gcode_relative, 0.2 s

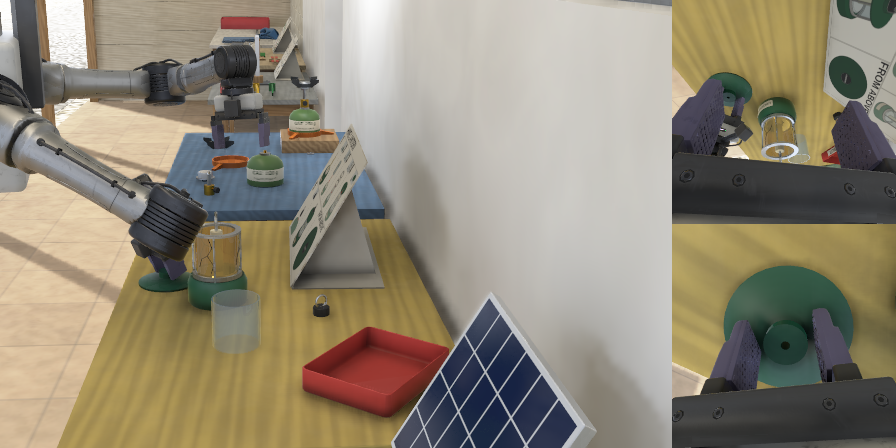R 346 -77 32, 33 17 -93, 46 -89 0, 47. L 525 70 258, 4 -15 -99, 86 -49 11, 94. Base. Camera 231 -1813 643, 25 92 -29, 97 -26 1

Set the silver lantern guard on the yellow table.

T1 G91 G1 X0.3 Y0.3 Z0.4 A0.0 B0.0 C0.0 S51.9
